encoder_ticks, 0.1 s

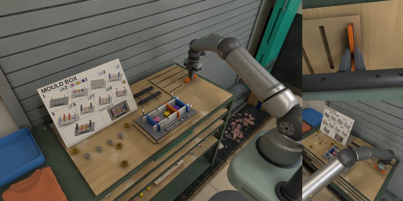R joints 9 66 -23 56 23 62 59, 689 -230 48, 0 0 -100, -100 -1 0, 7. Torso joints 534. Camera -15 710 807, 59 -49 -64, -65 -76 0
2154,2794,1790,2688,2315,2753,2714,7,534

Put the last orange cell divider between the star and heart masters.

2153,2784,1789,2690,2313,2760,2715,0,534
